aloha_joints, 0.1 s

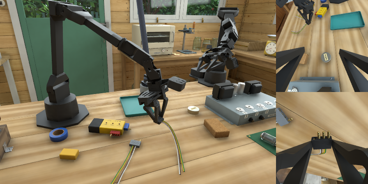R joints 47 9 111 -8 46 24, 360 -180 871, 25 12 -96, -47 88 -2, 35. L joints 46 -7 119 50 40 86, 279 102 989, 5 -75 -66, -94 20 -28, 66. Camera 807 -508 1203, -81 44 -39, 47 88 1
[0.800, -0.128, 2.069, 0.868, 0.693, 1.496, 1.00, 0.819, 0.153, 1.938, -0.145, 0.796, 0.413, 0.52]

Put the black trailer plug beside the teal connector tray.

[0.800, -0.128, 2.069, 0.868, 0.693, 1.496, 1.00, 0.852, 0.146, 1.944, -0.057, 0.763, 0.163, 0.37]
